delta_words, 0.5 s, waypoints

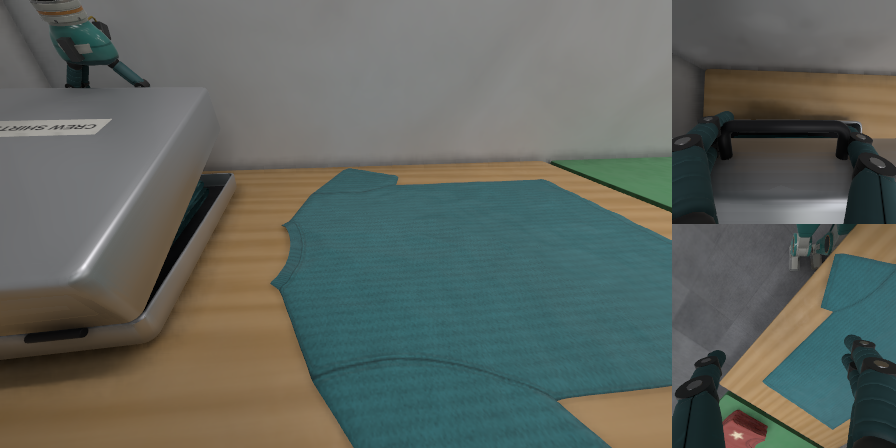R 341 -42 -17, 0 100 0, -77 0 64, 126, tips 0 -75 146, 12 74 147, -12 74 147. L -450 72 564, -4 94 34, 100 2 8, 121, tips 0 72 146, 12 -63 147, -12 -68 146. Base. Head 40 33. Camera 265, 0 55 84, 100 0 0

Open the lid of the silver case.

R right 1 L right 4 up 40 near 14 tipaway 5 tipleft 1 close 15t500466506i500526502m500534504 B500500500 E500500
